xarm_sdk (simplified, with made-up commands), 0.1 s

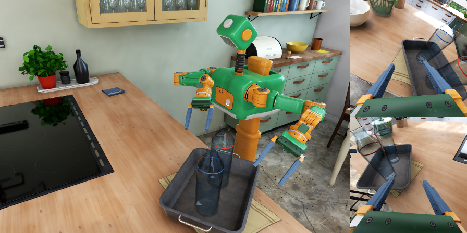R 407 162 151, 58 56 -59, 57 -80 -20, 80. L 367 508 150, 80 9 -59, 37 -85 37, 80. Camera 939 889 669, -45 -76 -47, -87 50 1
right.set_servo_cartesian([406.9, 161.8, 150.8, -160.9, -51.6, 20.1])
right.set_gripper_position(850)
left.set_servo_cartesian([367.1, 508.2, 149.9, 147.6, -45.6, 48.1])
left.set_gripper_position(850)

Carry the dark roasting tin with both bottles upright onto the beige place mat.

right.set_servo_cartesian([407.2, 160.2, 150.4, -160.9, -51.7, 20.1])
left.set_servo_cartesian([367.6, 507.7, 150.2, 147.6, -45.6, 48.1])
